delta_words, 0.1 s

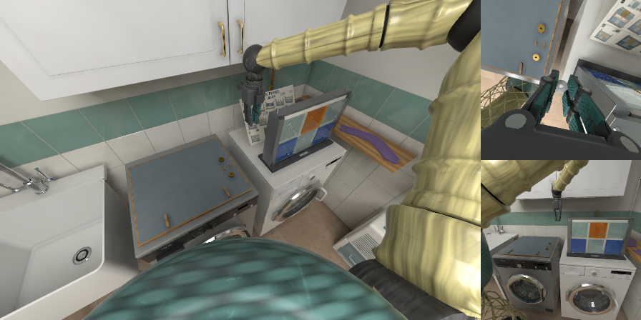R 50 408 608, 0 100 0, 87 0 49, 18. Base. Head -8 48. Camera 1590, 0 75 67, 100 0 0

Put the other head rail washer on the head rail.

R right 30 up 42 away 7 tipnear 1 close 7 E500500
